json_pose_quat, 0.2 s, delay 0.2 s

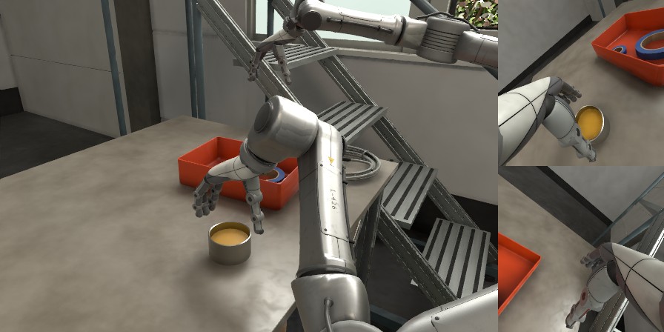R 883 -249 240, 0 0 -100, 100 0 0, 104, tips 9 -10 133, 25 112 135, 7 113 135, -11 113 131. L 675 223 83, 0 0 -100, -100 0 0, 104, tips 9 10 133, 25 -112 135, 7 -112 136, -12 -113 132. Camera 310 720 470, 50 -76 -42, -83 -55 0
{"right": {"position": [0.883, -0.249, 0.240], "rotation": [0.000, -0.707, -0.707, 0.001], "gripper": 0.104, "thumb": [0.009, -0.010, 0.133], "index": [0.025, 0.112, 0.135], "middle": [0.007, 0.113, 0.135], "ring": [-0.011, 0.113, 0.131]}, "left": {"position": [0.675, 0.223, 0.083], "rotation": [0.003, 0.707, -0.707, 0.000], "gripper": 0.104, "thumb": [0.009, 0.010, 0.133], "index": [0.025, -0.112, 0.135], "middle": [0.007, -0.112, 0.136], "ring": [-0.012, -0.113, 0.132]}}

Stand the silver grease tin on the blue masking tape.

{"left": {"position": [0.676, 0.223, 0.053], "rotation": [0.001, 0.707, -0.707, 0.000], "thumb": [0.009, 0.009, 0.133], "ring": [-0.012, -0.113, 0.131]}}
